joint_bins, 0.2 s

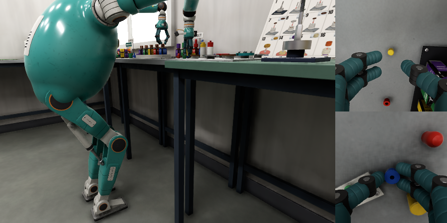R joints 129 67 -99 98 107 -77 -11, 536 -189 879, -1 0 -100, 43 90 0, 14, tips 0 -17 145, 12 14 147, -12 14 147. L joints 136 57 -97 73 -66 89 41, 607 177 971, 0 0 -100, 100 0 0, 24, tips 0 22 146, 12 -20 146, -12 -20 146. Torso joints 372. Base. Camera -270 -1100 883, 56 78 -28, 81 -58 -2

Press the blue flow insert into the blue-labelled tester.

128 128 128 128 128 128 128 0 128 127 127 128 129 127 128 129 127 128 128 128 128 128 128 128 49 128 128 128 128 128 128 128 128 128 128 128 128 128
